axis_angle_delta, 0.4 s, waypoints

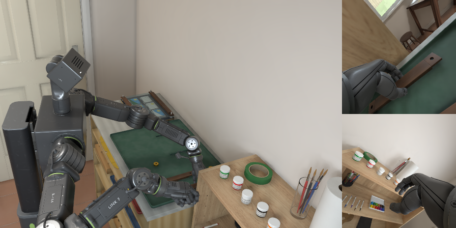R 462 -390 1158, 42 -4 -91, 91 -8 42, 29, tips 13 19 105, 20 60 105, 5 60 105, -8 34 55, -18 32 50. L 623 -7 858, 0 0 -100, -26 97 0, 22, tips 12 -22 105, 20 -56 106, 6 -56 105, -8 -34 53, -17 -33 48. Base. Camera 204 -1181 2000, 19 83 -52, 98 -19 6

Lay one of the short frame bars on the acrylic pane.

right position: 0.0 0.0 0.0; gripper: 2.9; thumb: 0.0 0.0 0.0; index: 0.0 0.0 0.0; middle: 0.0 0.0 0.0; ring: 0.0 0.1 -0.1; little: 0.0 0.0 -0.1
left position: 0.0 0.9 3.0; rotation: 0.03 0.03 1.00 2.5; gripper: 0.7; thumb: 0.1 -1.3 -0.3; index: -0.1 0.7 -0.2; middle: -0.1 0.5 -0.2; ring: 0.0 0.0 -0.3; little: 0.0 -0.1 -0.3
base: 0.0 0.0 0.0
